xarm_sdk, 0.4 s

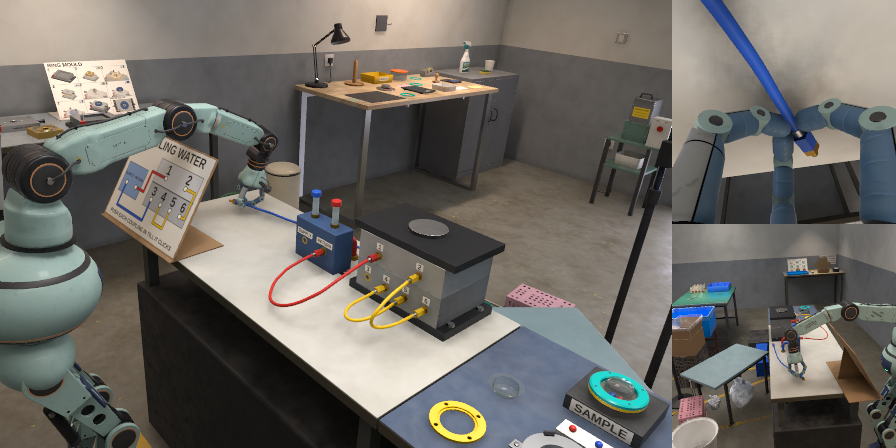R 648 127 874, -12 22 -97, -84 50 21, 5, tips 0 -2 132, 15 11 133, -9 5 130. Base. Camera -362 -1371 1612, 64 66 -40, 74 -67 7
arm.set_servo_cartesian([647.9, 126.8, 873.5, 167.6, 7.0, -122.7])
arm.set_gripper_position(27)
arm.move_thumb(0.0, -2.2, 132.1)
arm.move_index(14.5, 10.9, 132.5)
arm.move_middle(-9.5, 4.6, 130.0)
base.move(0.0, 0.0, 0.0)

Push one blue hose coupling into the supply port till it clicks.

arm.set_servo_cartesian([649.4, 151.2, 949.2, 160.2, 11.7, -130.6])
arm.set_gripper_position(0)
arm.move_thumb(0.0, 6.6, 125.3)
arm.move_index(1.8, 1.1, 122.6)
arm.move_middle(0.1, 0.1, 123.0)
base.move(0.1, 0.0, 0.0)
